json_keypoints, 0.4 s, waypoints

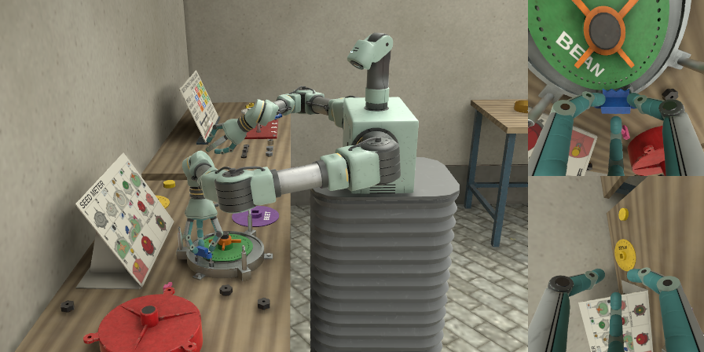R 557 -355 235, 79 -21 -58, -35 61 -71, 38, tips 0 -27 147, 23 14 146, -23 13 146. L 529 111 80, -1 19 -98, -97 22 5, 37, tips 0 27 146, 23 -13 147, -23 -13 146. Base. Camera 255 1487 844, 6 -93 -37, -100 -5 -3
{"right": {"points": [462.1, -329.5, 303.7, 566.9, -372.8, 255.0, 546.7, -337.4, 214.2], "thumb": [0.0, -27.2, 146.8], "index": [23.0, 13.8, 146.3], "middle": [-22.9, 13.4, 146.5]}, "left": {"points": [530.2, 88.3, 197.3, 501.3, 117.9, 81.0, 557.0, 105.1, 78.0], "thumb": [0.0, 26.9, 146.3], "index": [22.8, -13.3, 146.6], "middle": [-22.9, -13.1, 146.2]}, "base": [0.0, 0.0, 0.000]}

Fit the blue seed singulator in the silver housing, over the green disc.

{"right": {"points": [461.8, -329.0, 304.0, 566.6, -372.3, 255.3, 546.5, -337.1, 214.6], "thumb": [0.0, -26.8, 146.0], "index": [23.0, 14.0, 146.2], "middle": [-22.9, 13.3, 146.3]}, "left": {"points": [529.6, 88.5, 191.4, 500.7, 118.3, 75.3, 556.6, 105.6, 72.3], "thumb": [0.0, 27.0, 146.3], "index": [22.9, -13.6, 146.3], "middle": [-23.4, -13.4, 146.1]}, "base": [0.0, -0.1, 0.000]}
